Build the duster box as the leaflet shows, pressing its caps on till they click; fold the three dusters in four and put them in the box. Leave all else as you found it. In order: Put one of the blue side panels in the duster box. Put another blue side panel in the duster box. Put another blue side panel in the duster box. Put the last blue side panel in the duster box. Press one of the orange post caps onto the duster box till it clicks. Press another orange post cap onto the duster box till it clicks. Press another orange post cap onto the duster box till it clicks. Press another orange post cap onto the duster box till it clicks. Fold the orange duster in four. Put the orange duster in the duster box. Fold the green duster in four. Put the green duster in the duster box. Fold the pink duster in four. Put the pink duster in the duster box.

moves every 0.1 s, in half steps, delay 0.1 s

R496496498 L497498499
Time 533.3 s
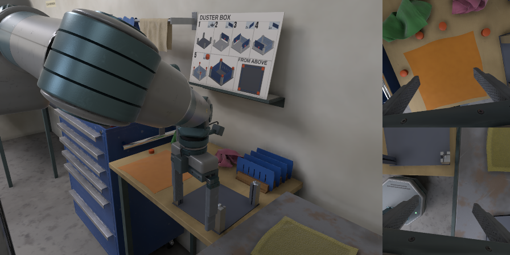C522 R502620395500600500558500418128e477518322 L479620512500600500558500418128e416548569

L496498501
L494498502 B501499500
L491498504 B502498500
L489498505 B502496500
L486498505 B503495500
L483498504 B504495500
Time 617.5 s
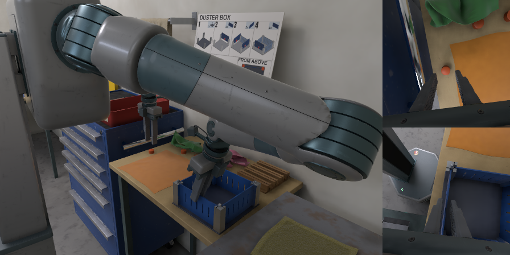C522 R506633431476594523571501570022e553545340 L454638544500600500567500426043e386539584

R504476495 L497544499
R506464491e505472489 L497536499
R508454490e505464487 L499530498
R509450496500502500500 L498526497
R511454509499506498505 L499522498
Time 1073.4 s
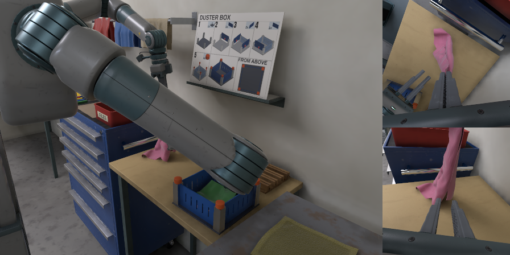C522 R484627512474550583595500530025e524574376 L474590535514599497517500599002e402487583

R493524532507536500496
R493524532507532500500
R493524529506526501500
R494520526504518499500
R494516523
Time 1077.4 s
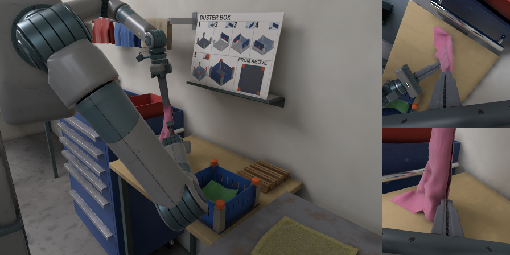C522 R482637528496546589600500504002e495604384 L474590536514599497517500598002e402487583

R499454474487490499500 L479478497501518502500e487484499
R499446470484488499500 L476476497501520504500
R499444467484488499500 L473476496501520504500
R500444464482486498500 L471478493502520506500
R498444462481486496500 L471480493502520503500
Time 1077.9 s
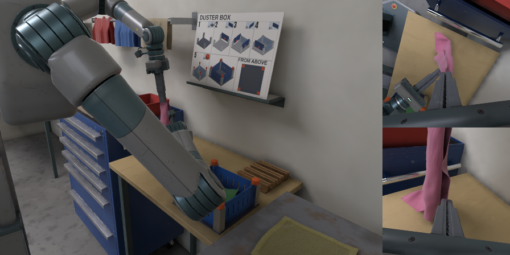C522 R483628523491554584599499511002e506596383 L470586535511599496529500596002e399484583

R499444460478484496500 L470484491502518503500
R499446457478482496500 L470486491501518504500
R499446457477482494500 L470488491502516506500
R502446457477482494500 L472488490501516504500
R499446457477482494500 L470488489502518503500
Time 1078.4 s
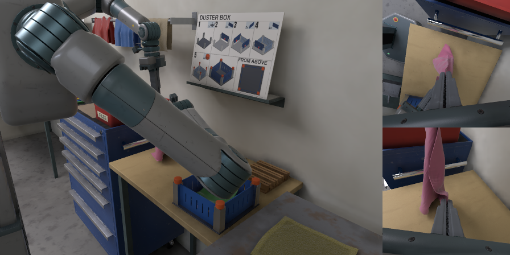C522 R483617515485566574598499521002e519581385 L464583534508600496542500591002e396483583

R499448457477482494500 L470490489502518503500
R499448457477482494500 L470490489502518503500
R497448456474482491500 L470492489502516503500
R495450457472482490500 L472494488502516503500
R492454460470480489500 L473498485502516503500
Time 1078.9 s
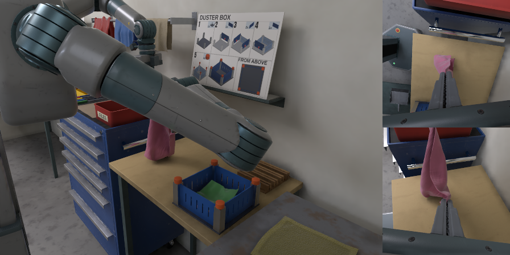C522 R483606506480578559594499534002e529566389 L458581532505600497553500585002e393481584

R493454461471480486500 L473500485502516503500e507494495
R493456461471480486500 L473502485503516505500
R490454461470480484500 L473502482503516505500
R490456461470480484500 L473502482502516503500
R490456461470480484500 L473502482502514503500
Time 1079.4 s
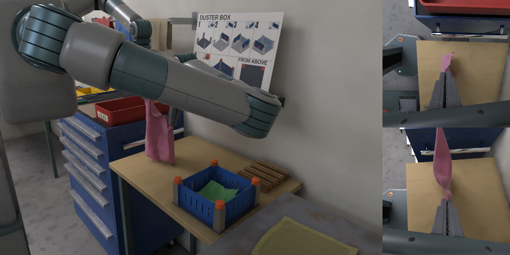C522 R482597498481590539588499547002e535552399 L453581529502600499562500578002e394480583

R488458462470480484500 L473502482502514503500
R488460462470480482500 L473504482501514502500
R487464463470482482500 L474504479501512502500
R485466464472482480500 L474506479500510500500
R485470467475484481500 L474506479500508500500
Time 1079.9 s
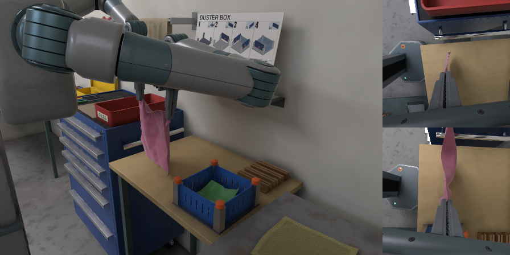C522 R480589490489598517581499559002e537538412 L447582526500600500570500571002e394480583

R485474471478486481500 L478506481500508500500
R489480476483488485500 L483504485500506500500e505498497
R491484484487492492500 L489502488
L494500492500502500500
hold
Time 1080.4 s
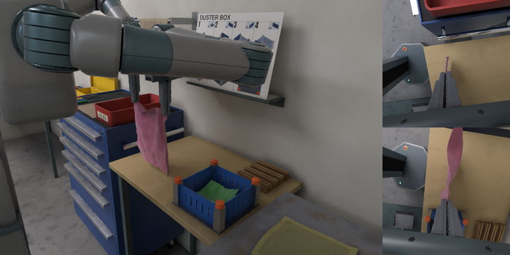C522 R477584485500600501575500566002e535529424 L443584523500600500574500568002e395480583

hold
hold
hold
hold
hold
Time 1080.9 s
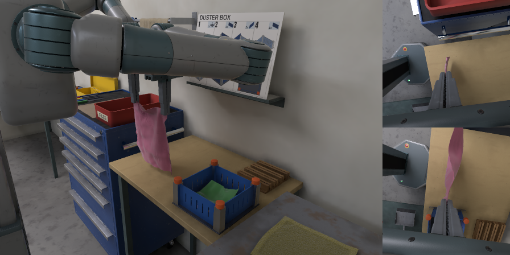C522 R477584485500600500574500567002e535529425 L443584523500600500574500567002e395480583

hold
hold
hold
hold
hold
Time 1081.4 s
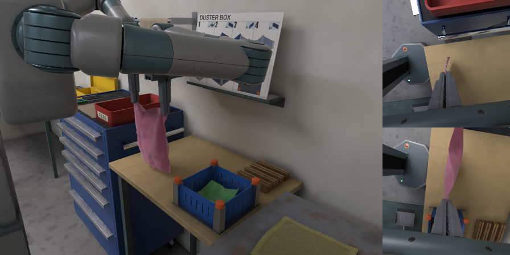C522 R477584485500600500574500567002e535529425 L443584523500600500574500567002e395480583

hold
hold
hold
hold
hold
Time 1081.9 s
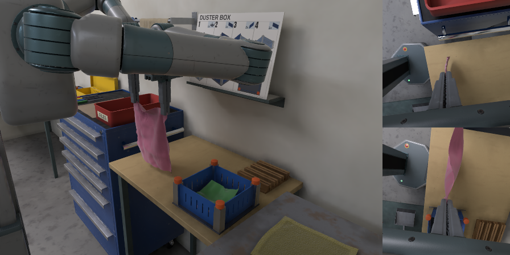C522 R477584485500600500574500567002e535529424 L443584523500600500574500567002e395480583

hold
hold
hold
hold
hold
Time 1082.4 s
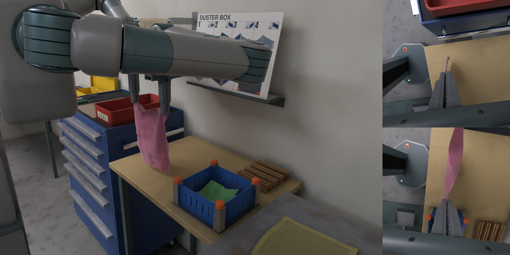C522 R477584485500600500574500567002e535529424 L443584523500600500574500567002e395480583

hold
hold
hold
hold
hold
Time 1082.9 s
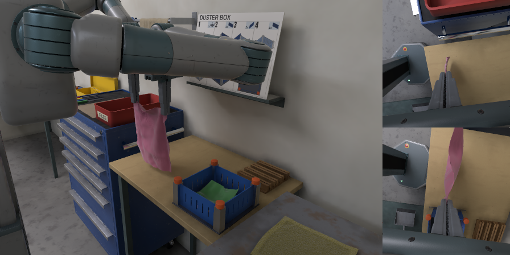C522 R477584485500600500574500567002e535529424 L443584523500600500574500567002e395480583

hold
hold
hold
hold
hold
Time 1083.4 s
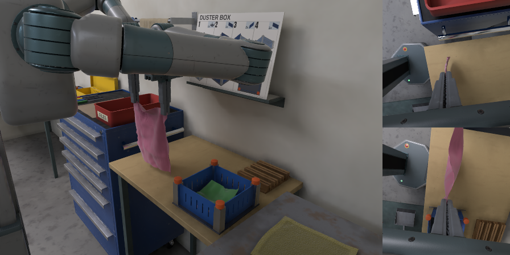C522 R477584485500600500574500567002e535529424 L443584523500600500574500567002e395480583

hold
hold
R499498496 L499496498
L497496499501500502500
R503496493 L496496501505500504500
R504494492 L494496502506500505500
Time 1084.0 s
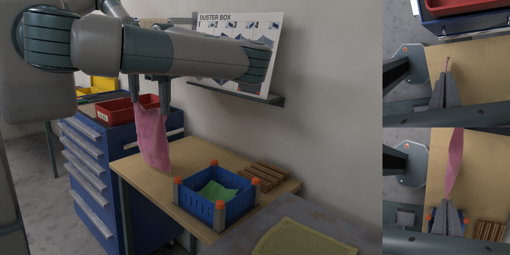C522 R477584485500600500574500567002e535529424 L443583523500600500574500567002e395480583

R506494491 L494494502506500505500
R504494492 L494494502506500505500
R503494493 L496494501505500504500
R501496494 L496496501505500504500
hold
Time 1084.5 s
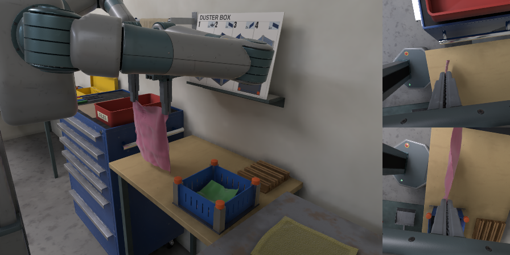C522 R479583484500600500574500567002e536528423 L442583524496600504574500567002e398478581

hold
hold
hold
R501502497 L499502498
R503508498 L503510501
R508520502 L507520503
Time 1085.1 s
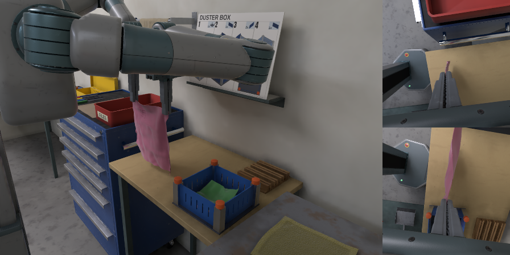C522 R479583484500600500574500567002e536528423 L442583524495600505574500567002e399478580

R512530504 L511530505
R518538505 L516540509
R521544505 L518546509
R523544509502498499500 L521548513
R525542512 L522544514e518530505
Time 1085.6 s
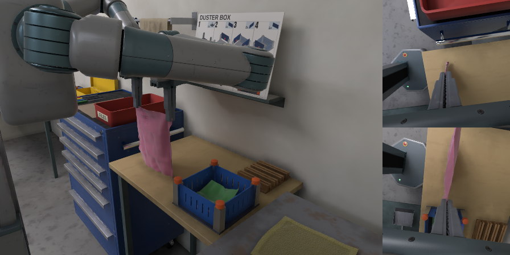C522 R482590485499600500574501567002e536532421 L445590526495600505574500567002e402483581

R525540515 L523540516e517526503
R526536516 L525536515
R526536516 L526536516e510542508
R526536516 L527534518e503556512
R524536517 L525534519
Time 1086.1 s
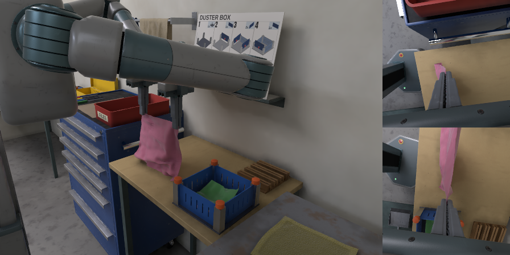C522 R488599488500600500574500567002e535537419 L450599530495600505574500567002e405489582

R525534519 L525534519
R525532519e497508502 L525534519
R527532518 L526534516
R527532518 L527534518
R528534520 L528532520
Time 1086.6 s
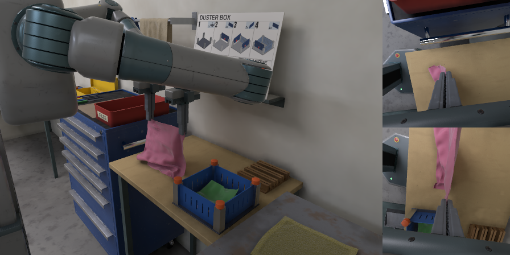C522 R493606493500600500574500567002e535540419 L456607534495600505574500567002e407498583

R529530521 L529530521
R529528521 L529528521
R529526521 L530528523
R529528521 L529528521
R530528523 L530526523
